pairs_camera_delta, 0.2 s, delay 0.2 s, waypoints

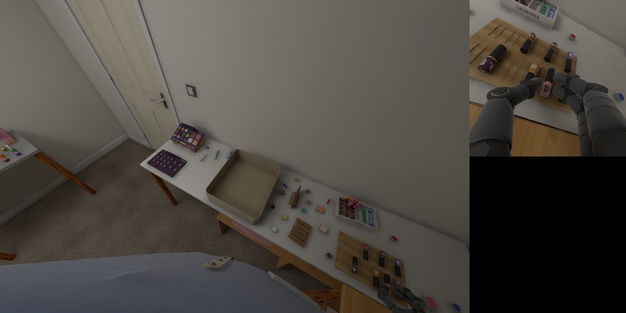R 695 587 686, 39 -8 92, 92 2 -39, 20, tips 0 -22 177, 15 20 178, -15 21 178. Base. Camera 969, -1 -65 -76

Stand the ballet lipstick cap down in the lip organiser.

position x=+5 y=+16 z=+18 rotation rx=-0.4 ry=+0.1 rz=-0.4 thumb thumb_x=+0 thumb_y=+0 thumb_z=+0 index index_x=+0 index_y=-1 index_z=-1 middle middle_x=+0 middle_y=+0 middle_z=+0 | base forward=+0 left=+0 turn_left=+0.0
